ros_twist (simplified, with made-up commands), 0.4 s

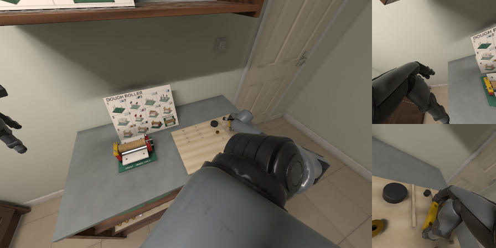R 214 -755 42, 6 -5 -100, 43 -90 7, 74, tips 16 3 124, 28 93 125, 6 94 124, -13 41 58. L 605 57 430, 0 0 -100, -100 0 0, 96, tips 17 13 122, 29 -106 123, 6 -107 125, -18 -107 121. Base. Head -53 47. Camera 99 -64 710, 41 -54 -73, -80 -61 0

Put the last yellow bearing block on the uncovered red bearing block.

right_twist: {linear: {x: 0.057, y: 0.084, z: 0.168}, angular: {x: -0.02, y: 0.01, z: 0.11}}
right_gripper: {position: 0.059}
right_thumb: {thumb_x: 0.000, thumb_y: 0.000, thumb_z: 0.000}
right_index: {index_x: 0.000, index_y: 0.000, index_z: 0.000}
right_middle: {middle_x: 0.000, middle_y: 0.000, middle_z: 0.000}
right_ring: {ring_x: 0.000, ring_y: 0.002, ring_z: -0.004}
left_twist: {linear: {x: 0.000, y: 0.000, z: 0.000}, angular: {x: 0.00, y: 0.00, z: 0.00}}
left_gripper: {position: 0.096}
left_thumb: {thumb_x: 0.000, thumb_y: 0.000, thumb_z: 0.000}
left_index: {index_x: 0.000, index_y: 0.000, index_z: 0.000}
left_middle: {middle_x: 0.000, middle_y: 0.000, middle_z: 0.000}
left_ring: {ring_x: 0.000, ring_y: 0.000, ring_z: 0.000}
cmd_vel: {linear: {x: 0.000, y: 0.000}, angular: {z: 0.000}}
head: {pan: 0.00, tilt: 0.00}
